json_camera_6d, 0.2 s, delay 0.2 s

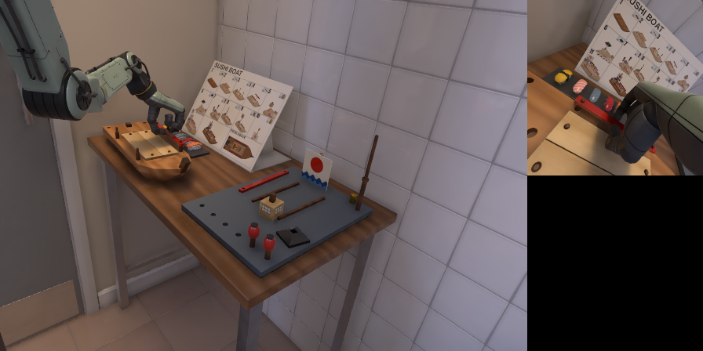R -316 -135 1193, -8 88 47, 80 -22 55, 3, tips 22 40 128, 24 69 130, 8 54 75, -13 52 67. Base. Camera 1372, 10 -88 -46
{"arm": {"position": [-0.316, -0.135, 1.193], "rotation": [-0.589, -0.421, 0.689, 0.804, -0.219, 0.553], "gripper": 0.003, "thumb": [0.022, 0.040, 0.128], "index": [0.024, 0.069, 0.130], "middle": [0.008, 0.054, 0.075], "ring": [-0.013, 0.052, 0.067]}, "base": [0.000, 0.000, 0.000]}

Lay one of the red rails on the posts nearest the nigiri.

{"arm": {"position": [-0.317, -0.135, 1.193], "rotation": [-0.590, -0.421, 0.689, 0.803, -0.219, 0.554], "gripper": 0.006, "thumb": [0.022, 0.038, 0.128], "index": [0.024, 0.071, 0.131], "middle": [0.008, 0.054, 0.076], "ring": [-0.013, 0.052, 0.067]}, "base": [0.000, 0.000, 0.000]}
